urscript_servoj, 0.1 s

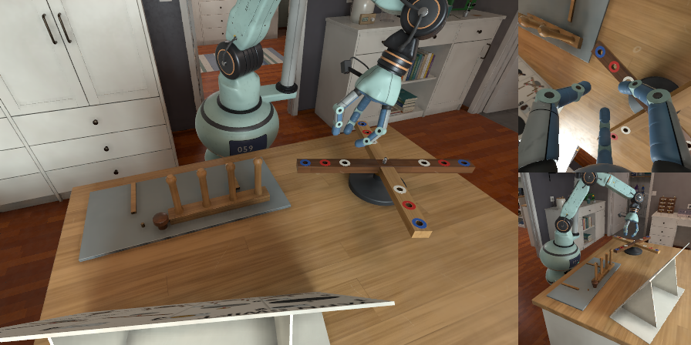R joints -27 19 91 -25 76 -47, 433 122 181, -4 -40 -92, 12 91 -40, 47, tips 0 -32 147, 27 16 147, -28 16 147. Torso joints 235. Base. Camera 896 -249 515, -74 25 -63, 32 95 0
servoj([-0.4651, 0.3271, 1.5924, -0.4283, 1.3337, -0.8126])
rq_move(170)
set_thumb([0.000, -0.032, 0.147])
set_index([0.027, 0.016, 0.147])
set_middle([-0.028, 0.016, 0.147])
set_torso([0.235])
set_base([0.000, 0.000, 0.0000])

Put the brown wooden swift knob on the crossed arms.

servoj([-0.3519, 0.2398, 1.7068, -0.4225, 1.2274, -0.9568])
rq_move(171)
